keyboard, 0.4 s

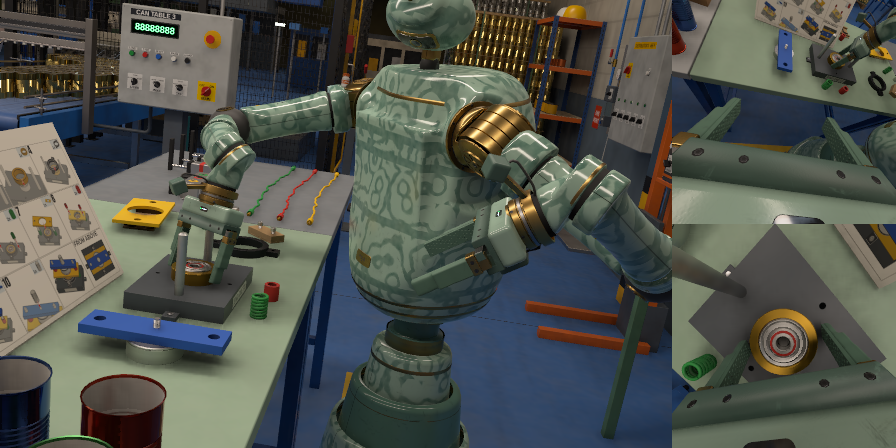R -199 421 1181, -18 95 -25, -81 0 58, 95. L 153 255 837, -76 59 26, 23 -14 96, 110. Base. Camera 470, 3 25 97, 99 -13 0

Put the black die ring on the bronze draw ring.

R> d8 r44 w12 q7 z15
